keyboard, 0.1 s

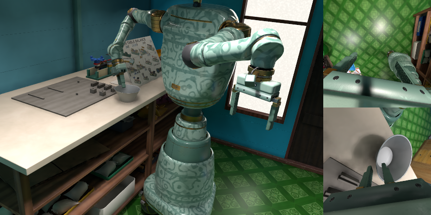R -187 544 1549, 26 87 -41, 46 -49 -74, 27. L 284 334 750, 0 100 0, -67 0 74, 110. Base. Camera 603, 3 39 92, 100 -7 0

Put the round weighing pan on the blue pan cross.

R> x27
